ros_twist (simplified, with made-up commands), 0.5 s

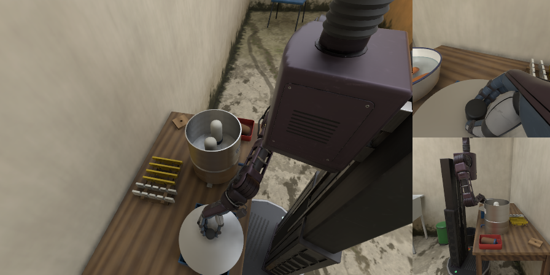R 186 223 121, -20 60 -78, 95 32 0, 27, tips 13 19 105, 18 59 106, 4 59 105, -10 59 102, -23 61 92. Base. Camera 70 342 810, 37 -52 -77, -87 -49 -8

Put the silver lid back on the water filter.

twist: {linear: {x: 0.001, y: 0.000, z: 0.000}, angular: {x: 0.00, y: 0.00, z: 0.00}}
gripper: {position: 0.011}
thumb: {thumb_x: 0.002, thumb_y: 0.025, thumb_z: -0.007}
index: {index_x: -0.001, index_y: -0.015, index_z: -0.005}
middle: {middle_x: 0.000, middle_y: -0.007, middle_z: -0.003}
ring: {ring_x: 0.000, ring_y: -0.006, ring_z: 0.000}
little: {little_x: 0.000, little_y: -0.006, little_z: 0.000}
cmd_vel: {linear: {x: 0.000, y: 0.000}, angular: {z: 0.000}}
